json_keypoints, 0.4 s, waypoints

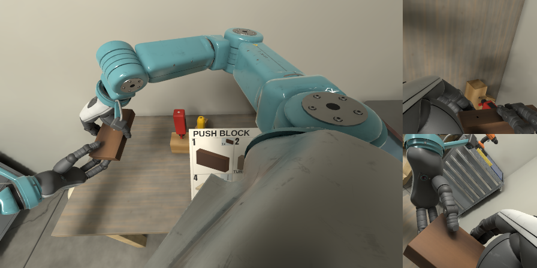R 456 -163 294, 7 -10 -99, 87 49 1, 64, tips 15 6 124, 21 85 125, 4 85 125. L 446 -114 281, -12 -98 18, -12 19 97, 31, tips 15 -22 124, 21 -68 126, 4 -69 125. Base. Head -55 49. Camera 90 -64 629, 37 -54 -76, -82 -57 0
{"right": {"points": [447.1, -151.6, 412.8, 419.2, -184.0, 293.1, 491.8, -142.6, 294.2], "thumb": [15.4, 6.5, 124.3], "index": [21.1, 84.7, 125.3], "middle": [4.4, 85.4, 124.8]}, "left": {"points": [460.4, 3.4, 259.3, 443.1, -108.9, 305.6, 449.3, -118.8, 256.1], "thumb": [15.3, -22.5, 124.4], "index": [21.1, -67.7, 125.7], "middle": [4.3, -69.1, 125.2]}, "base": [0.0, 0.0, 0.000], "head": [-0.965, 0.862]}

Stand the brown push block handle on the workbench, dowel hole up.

{"right": {"points": [447.0, -151.6, 413.4, 425.6, -180.2, 293.8, 485.2, -146.2, 294.7], "thumb": [17.9, 41.4, 118.3], "index": [20.3, 61.5, 122.2], "middle": [4.1, 72.6, 122.7]}, "left": {"points": [460.3, 3.4, 259.3, 443.6, -109.8, 300.5, 448.5, -117.7, 261.2], "thumb": [14.8, -26.6, 124.4], "index": [21.1, -64.4, 125.8], "middle": [4.3, -61.1, 125.2]}}
